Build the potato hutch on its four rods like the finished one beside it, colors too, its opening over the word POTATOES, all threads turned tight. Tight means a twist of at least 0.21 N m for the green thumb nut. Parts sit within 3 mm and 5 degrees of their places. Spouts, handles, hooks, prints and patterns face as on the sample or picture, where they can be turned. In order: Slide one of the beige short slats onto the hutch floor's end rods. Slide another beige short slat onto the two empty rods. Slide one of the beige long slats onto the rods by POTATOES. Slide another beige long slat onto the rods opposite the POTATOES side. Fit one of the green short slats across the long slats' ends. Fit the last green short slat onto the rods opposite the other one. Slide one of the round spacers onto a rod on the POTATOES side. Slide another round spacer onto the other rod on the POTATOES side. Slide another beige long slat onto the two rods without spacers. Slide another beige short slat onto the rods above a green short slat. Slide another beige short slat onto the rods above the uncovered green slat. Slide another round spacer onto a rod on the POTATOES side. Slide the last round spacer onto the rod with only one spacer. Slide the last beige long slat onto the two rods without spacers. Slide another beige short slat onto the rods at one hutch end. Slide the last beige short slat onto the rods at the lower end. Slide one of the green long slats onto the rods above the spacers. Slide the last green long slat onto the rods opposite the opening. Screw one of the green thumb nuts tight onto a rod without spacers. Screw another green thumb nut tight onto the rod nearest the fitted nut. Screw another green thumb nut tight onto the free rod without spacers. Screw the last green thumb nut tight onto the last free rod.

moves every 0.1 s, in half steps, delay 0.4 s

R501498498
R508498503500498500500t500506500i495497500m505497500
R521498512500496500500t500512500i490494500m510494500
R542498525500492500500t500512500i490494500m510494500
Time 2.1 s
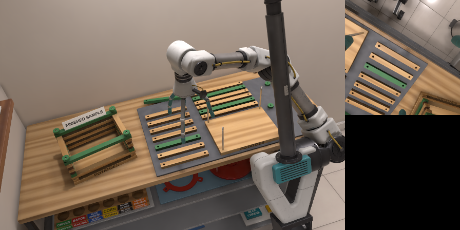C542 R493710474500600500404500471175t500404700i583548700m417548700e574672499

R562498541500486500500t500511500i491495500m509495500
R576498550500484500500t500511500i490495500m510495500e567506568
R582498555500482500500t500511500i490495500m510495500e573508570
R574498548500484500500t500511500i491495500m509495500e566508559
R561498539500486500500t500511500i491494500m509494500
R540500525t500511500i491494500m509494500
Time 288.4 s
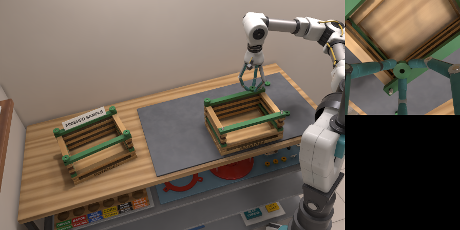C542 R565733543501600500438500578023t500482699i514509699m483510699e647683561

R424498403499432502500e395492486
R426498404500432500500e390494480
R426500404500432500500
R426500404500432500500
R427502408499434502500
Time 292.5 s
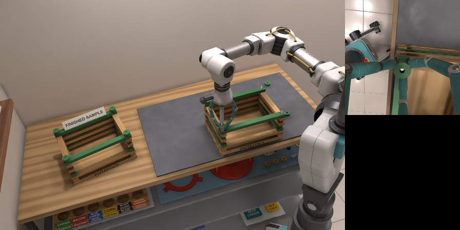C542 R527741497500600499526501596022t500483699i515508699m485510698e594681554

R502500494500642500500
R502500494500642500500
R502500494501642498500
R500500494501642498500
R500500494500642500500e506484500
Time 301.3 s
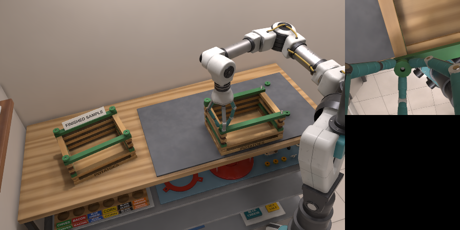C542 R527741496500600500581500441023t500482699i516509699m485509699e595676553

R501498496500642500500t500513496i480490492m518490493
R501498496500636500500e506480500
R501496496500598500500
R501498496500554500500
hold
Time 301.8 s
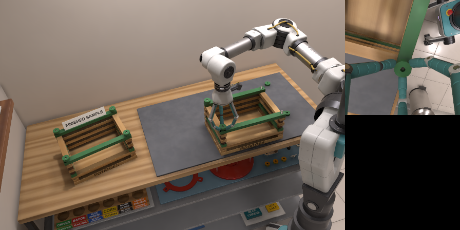C542 R527741497500600500490500400023t500482699i516509699m485509699e595672553

hold
hold
hold
R501496496500498500500t500506498i490495497m509495497
R501496496500496500500t500501500i500500501m500500501
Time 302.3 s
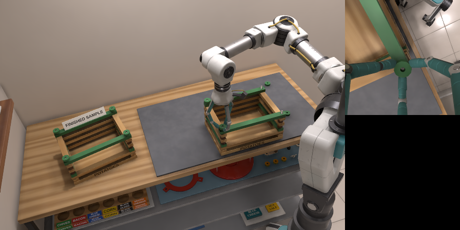C542 R527741497500600500433500426023t500482699i516509699m485509699e596669552

R501498496500492500500t500499500i501500500m499500500
R501498496500484500500t500499500i501501500m499501500
R499498496500446500500t500498499i502501499m499501499
R499498496500406500500t500497500i503501500m499501500
R499498496500376500500t500497500i503501500m498502500
R499498496500362500500t500499500i502501500m498502500
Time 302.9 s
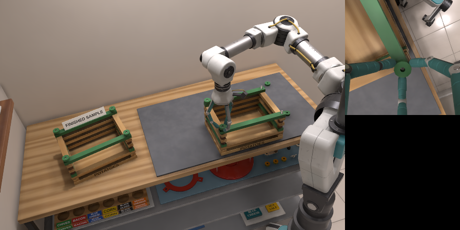C542 R527741497500600500435500424027t500481699i517510700m482509700e596669552

R501498498502358501500t500499500
R501498498502356501500t500499501i501501500e499514502
R501498498500358500500t500498501
R499498496500358500500
R499498497500358500500
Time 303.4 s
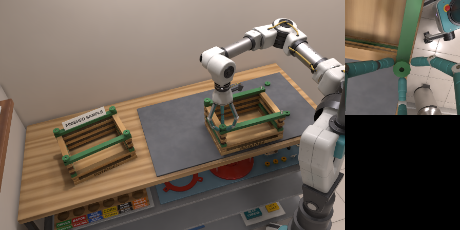C542 R527741496500600500502500400033t500478699i520511699m480512700e595672553

R499498497500356500500
R501498498500356500500
R501498496500356500500
R501498496500358500500e501514503
R499498496500358500500
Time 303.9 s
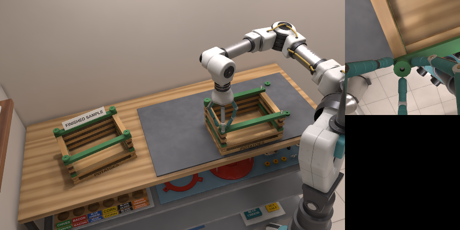C542 R527741496500600500587500451035t500476700i521512699m479512700e595675553

R499498497500356500500
R501498498500356500500
R501498498499356502500
R501498496499358502500e502510501
R499498496500358500500
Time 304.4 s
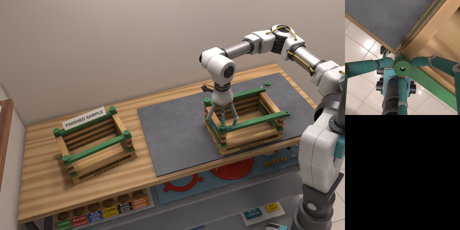C542 R527741496500600500587500549035t500476700i521512699m479512700e594679553

R499498497500358500500
R499498497500356500500
R501498498500356500500
R501498496500356500500
R501500496500356500500
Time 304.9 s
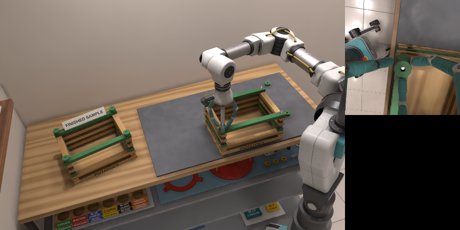C542 R527741496500600500502500600035t500476700i521512699m479512700e594681554

R499498496500356500500e500504500
R499498497500358500500
R499498496500358500500
R501498496500364500500
R501498496500402500500
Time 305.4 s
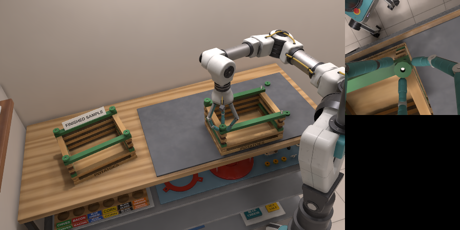C542 R527741496500600500415500553035t500476700i521512699m479512700e593684553

hold
hold
hold
hold
hold
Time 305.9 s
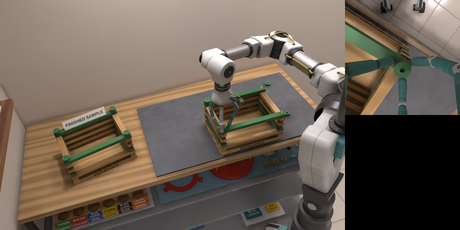C542 R527741496500600500406500466035t500476700i521512699m479512700e593685553

Rt500505500i496498500m504497500
R499498497502504501500
Rt500505500i496497500m504497500
R501498498500506500500t500505500i496497500m505497500
R501498498500506500500t500501500i496497500m501500500
R501498498500514500500t500505498i495497498m506496498
R501498496500550500500t500512496i485491494m516490494
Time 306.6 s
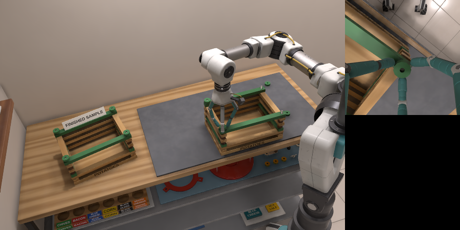C542 R527741496500600500407500463029t500480700i518511699m482510700e592686553

R501498496500592500500t500518493i477487490m523486490
R501498496500624500500m522485490
R501498496500638500500t500517494
R499498496500642500500t500517494i477487490m521483490e508488503
R499498496500642500500m522483490
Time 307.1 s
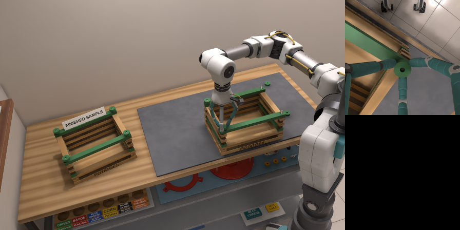C542 R527741496500600500404500473024t500482699i516509699m484510700e592685553

R501496496500642500500t500518494i476487490
R501496496500642500500m523482489
R501498496500644500500i475486490
R501498496500644500500t500519493i475486489
R501498496500644500500e508488503
